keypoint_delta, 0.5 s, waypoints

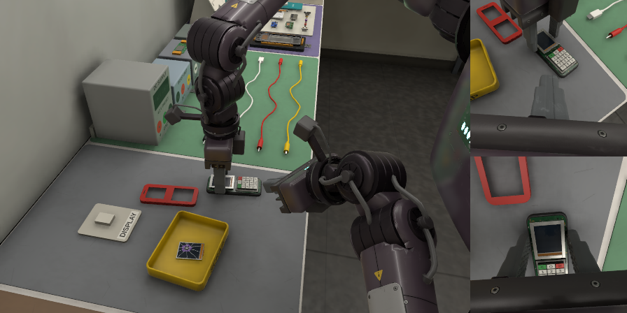R -20 521 547, 0 100 0, 7 0 100, 44. L 71 457 463, -51 64 57, 75 0 66, 0. Base. Camera 544, 1 65 76, 100 -1 0

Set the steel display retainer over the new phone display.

R502493500500501500500501500 L500500500503500503497500497 B500500500
